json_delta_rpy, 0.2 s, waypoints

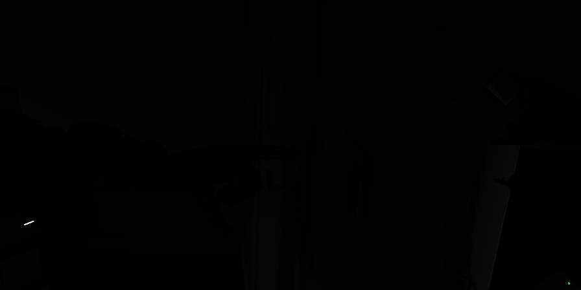R 476 180 1160, 48 44 -76, 56 52 65, 72, tips 16 -2 113, 29 130 89, 6 42 70, -11 38 65, -24 37 61. Camera 819 -239 1404, -67 69 -29, 72 70 0

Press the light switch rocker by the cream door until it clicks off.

{"arm": {"position": {"x": -27.7, "y": -27.7, "z": -0.3}, "rotation": {"roll": -0.3, "pitch": 0.3, "yaw": 0.1}, "grip": 0.85, "thumb": {"thumb_x": 0.0, "thumb_y": -0.1, "thumb_z": 0.0}, "index": {"index_x": -0.1, "index_y": 0.3, "index_z": -0.5}, "middle": {"middle_x": 0.0, "middle_y": -0.7, "middle_z": 0.1}, "ring": {"ring_x": -0.1, "ring_y": 0.0, "ring_z": 0.0}, "little": {"little_x": 0.4, "little_y": -0.1, "little_z": 0.1}}}
